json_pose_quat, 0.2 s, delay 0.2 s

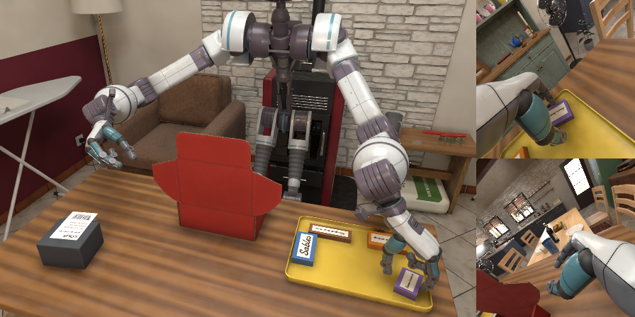R 864 -289 205, 19 89 -42, 98 -21 0, 19, tips 21 30 154, 23 86 155, 9 54 93. L 913 501 35, 0 0 -100, -31 -95 0, 41, tips 21 -15 153, 22 -100 155, 9 -54 93. Base. Camera 1627 307 699, -84 -27 -48, -30 95 -1
{"right": {"position": [0.864, -0.289, 0.205], "rotation": [0.337, -0.655, -0.529, -0.420], "gripper": 0.019, "thumb": [0.021, 0.030, 0.154], "index": [0.023, 0.086, 0.155], "middle": [0.009, 0.054, 0.093]}, "left": {"position": [0.913, 0.501, 0.035], "rotation": [0.000, 0.988, -0.157, -0.002], "gripper": 0.041, "thumb": [0.021, -0.015, 0.153], "index": [0.022, -0.100, 0.155], "middle": [0.009, -0.054, 0.093]}, "base": [0.000, 0.000, 0.000]}

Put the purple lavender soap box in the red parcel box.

{"right": {"gripper": 0.020}, "left": {"position": [0.909, 0.486, 0.035], "rotation": [0.000, 0.988, -0.156, -0.003]}}
